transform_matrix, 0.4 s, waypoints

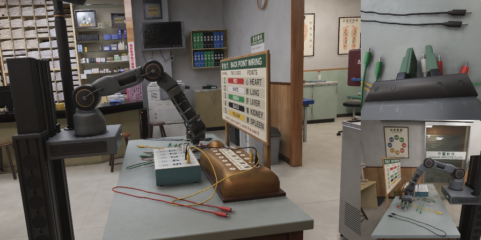R 566 175 34, 8 86 -51, 100 -10 -1, 21. Base. Camera 323 -1284 390, 11 98 -16, 99 -12 -6
matrix: 0.058 0.995 0.081 0.566 0.506 -0.099 0.857 0.175 0.861 -0.009 -0.509 0.034; gripper: 0.021
base: 0.000 0.000 0.000

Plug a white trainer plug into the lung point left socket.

matrix: 0.057 0.995 0.081 0.566 0.507 -0.099 0.857 0.175 0.860 -0.008 -0.510 0.022
